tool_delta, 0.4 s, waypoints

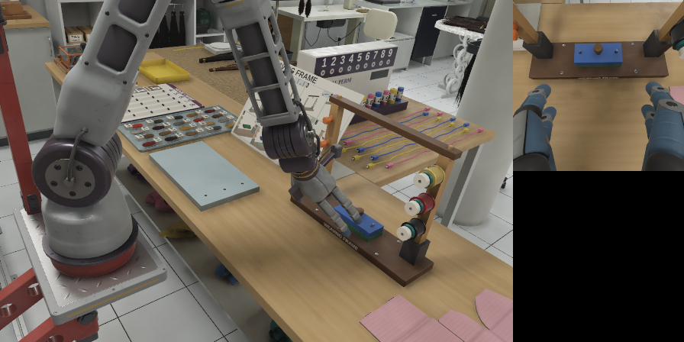R 198 526 754, 46 82 33, 60 -1 -80, 126, tips 19 -74 147, 18 74 147, -18 74 147, -18 -74 147. Base. Camera 648, 4 51 86, 100 -8 0

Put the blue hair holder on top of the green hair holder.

R487500487500500500500t500500500i500500500m500500500r500500500 B500500500
